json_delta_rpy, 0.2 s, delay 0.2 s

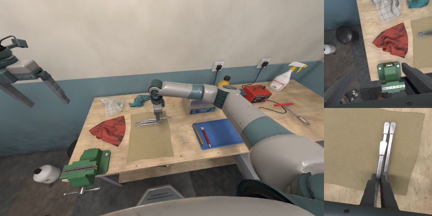R 581 -43 975, 0 -1 -100, 100 0 0, 12. L 514 415 1260, 0 0 -100, 0 -100 0, 128. Base. Head -8 48. Camera 135 -8 1580, 66 -9 -75, -14 -99 0

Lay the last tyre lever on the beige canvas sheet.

{"right": {"position": {"x": 3.1, "y": 15.0, "z": -11.2}, "grip": 0.00}}
